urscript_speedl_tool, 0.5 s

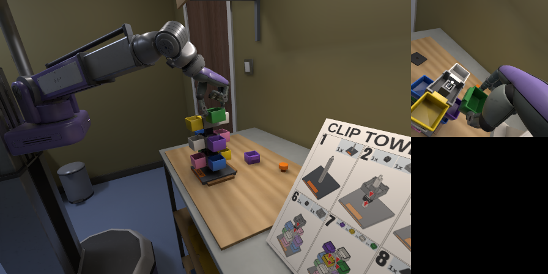R 18 136 610, 1 100 0, 90 -1 44, 24, tips 15 15 122, 15 75 123, 7 33 70, -8 29 64, -17 31 57. Base. Camera 395, -3 34 94, 100 10 0

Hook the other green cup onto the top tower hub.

speedl(in_tool([0.003, 0.000, 0.003, 0.00, 0.00, -0.02]), a=5)
rq_move(232)
set_thumb([0.000, 0.000, 0.000])
set_index([0.000, 0.000, 0.000])
set_middle([0.000, 0.000, 0.000])
set_ring([0.000, 0.000, 0.000])
set_little([0.000, 0.000, 0.000])
set_base([0.000, 0.000, 0.000])
